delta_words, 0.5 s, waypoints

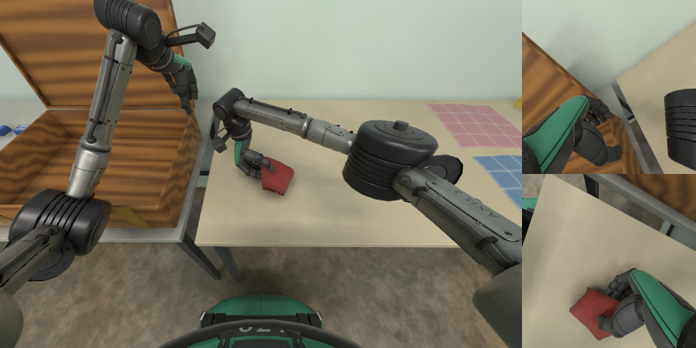R 11 457 361, 76 62 -20, -59 79 16, 37, tips 15 21 124, 21 73 126, 4 73 125, -12 74 121, -28 76 109. L -181 280 449, -1 100 0, 6 0 -100, 51, tips 15 -14 124, 21 -79 125, 4 -80 125, -12 -80 121, -27 -82 109. Base. Head 0 45. Camera 1285, 0 79 61, 100 0 0

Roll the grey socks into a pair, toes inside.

R left 19 up 28 away 6 tipaway 5 tipleft 18 open 10t500495500i500506500m500507500r500505500l500505500 L right 0t500500500i500500500m500499500r500500500l500500500 B500500500
